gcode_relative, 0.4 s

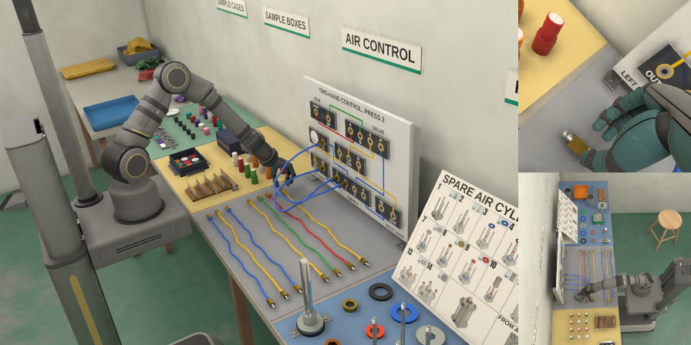R 536 40 39, -7 5 -100, 100 1 -6, 21, tips 12 22 105, 18 57 106, 3 56 105. Base. Camera -82 -1285 881, 33 81 -48, 89 -44 -12

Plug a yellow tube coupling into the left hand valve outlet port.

G91 G1 X0.2 Y0.3 Z-21.0 A0.0 B0.3 C-0.1 S21.2
